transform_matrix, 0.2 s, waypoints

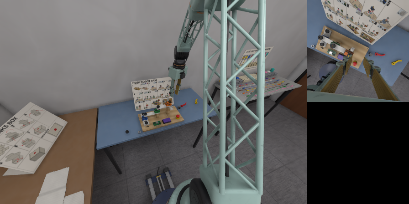R 733 -230 251, 0 1 -100, 32 -95 -1, 49. Base. Camera 59 184 826, 71 -23 -66, -31 -95 0
matrix: 0.947 0.320 0.002 0.733 0.320 -0.947 0.006 -0.230 0.003 -0.005 -1.000 0.251; gripper: 0.049
base: 0.000 0.000 0.000

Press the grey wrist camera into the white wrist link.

matrix: 0.711 0.704 -0.001 0.751 0.704 -0.711 0.004 -0.299 0.002 -0.004 -1.000 0.209
